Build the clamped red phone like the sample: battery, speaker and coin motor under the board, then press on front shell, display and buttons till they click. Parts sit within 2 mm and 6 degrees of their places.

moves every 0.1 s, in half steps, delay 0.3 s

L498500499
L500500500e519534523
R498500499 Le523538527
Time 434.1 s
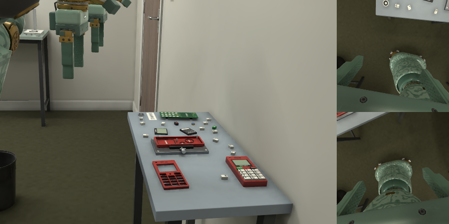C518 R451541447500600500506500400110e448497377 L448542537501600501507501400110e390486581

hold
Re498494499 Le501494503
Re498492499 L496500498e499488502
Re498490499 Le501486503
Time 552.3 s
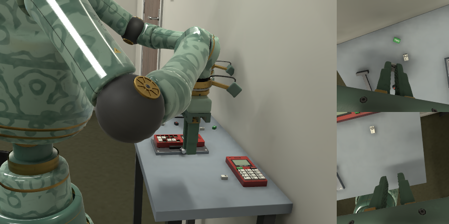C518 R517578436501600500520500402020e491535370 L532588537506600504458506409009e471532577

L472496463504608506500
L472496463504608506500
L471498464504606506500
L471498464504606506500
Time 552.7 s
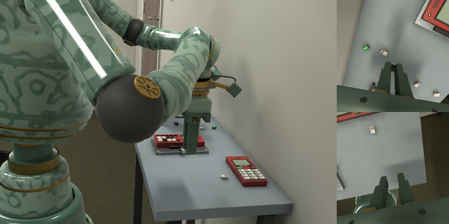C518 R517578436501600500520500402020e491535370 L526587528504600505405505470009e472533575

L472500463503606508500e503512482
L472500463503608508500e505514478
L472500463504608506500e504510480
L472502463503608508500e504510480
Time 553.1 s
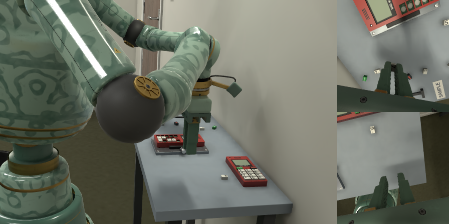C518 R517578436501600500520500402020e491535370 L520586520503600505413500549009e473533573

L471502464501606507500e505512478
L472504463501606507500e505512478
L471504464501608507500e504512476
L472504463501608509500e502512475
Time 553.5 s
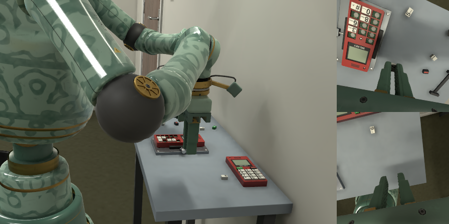C518 R517578436501600500520500402020e490535370 L514587512501600507477494597009e474536568

L472506463501608509500e503514473
L472506463501608509500e501514472
L476504469500594506500e501512477
L483502478500568506500e501508483
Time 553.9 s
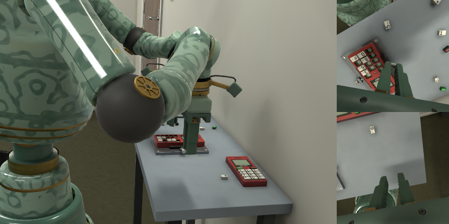C518 R517578436501600500520500402020e491535370 L508588504499600507556494583009e475539563

L488502486500540504500
L496500494499516502500
L498500499
hold
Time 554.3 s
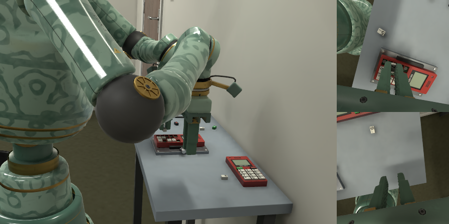C518 R517578436501600500520500402020e491535370 L503589497498600508596499528009e475541557

hold
hold
hold
hold
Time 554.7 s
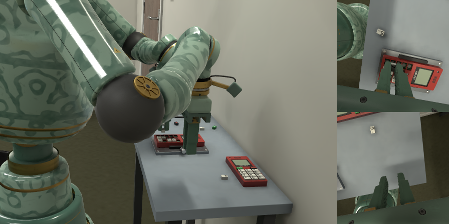C518 R517578436501600500520500402020e491535370 L503590496498600508598500522009e475541557

L499498502
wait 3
L500508500
L500514500
L500514500
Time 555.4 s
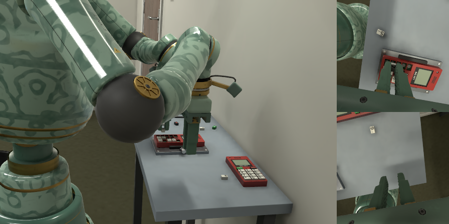C518 R517578436501600500520500402020e490535370 L503589497498600508598500522009e475541557

L500512500
L498512499
L498510499
hold
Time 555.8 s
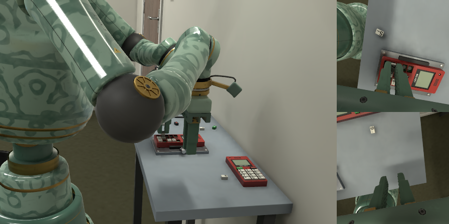C518 R517578436501600500520500402020e490535370 L503592497498600508598500522009e474543557

L500502500
hold
hold
L500502500500500500506
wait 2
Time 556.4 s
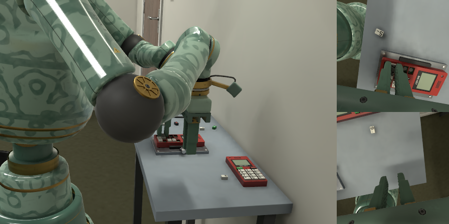C518 R517578436501600500520500402020e490535370 L503594496498600508598500522009e473544556

hold
L499492502
L499484502
L506482500496500498500
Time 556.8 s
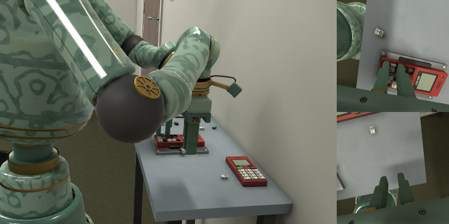C518 R517578436501600500520500402020e491535370 L503594496498600508598500522015e473544556

L517492501488498497500
L518504503488498497500
L510512502
L503518499
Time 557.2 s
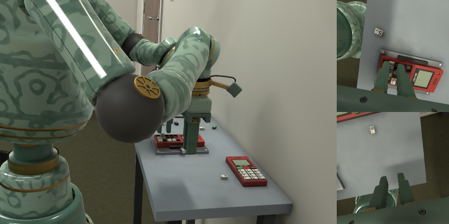C518 R517578436501600500520500402020e491535370 L503592497498600507598500522015e474543557

L499522497
L498524499e485516494
hold
L496522498500498500500
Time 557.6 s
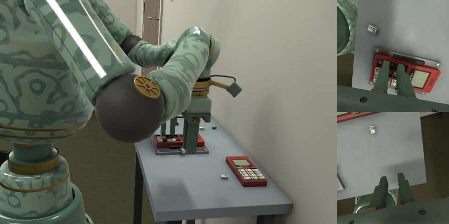C518 R517578436501600500520500402020e491535370 L506593497500600502597500522015e472544558

hold
hold
L497492501500500500500
L499466502500498500500
L507464505499486497500
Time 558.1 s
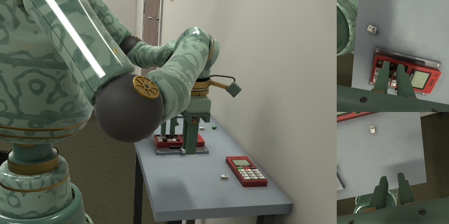C518 R517578436501600500520500402020e490535370 L506594497499600502597500523015e471545558

L511482511500470496512
L519492521496436494500
L529494529492406492500e484500524
L534494533490394494500e481504525
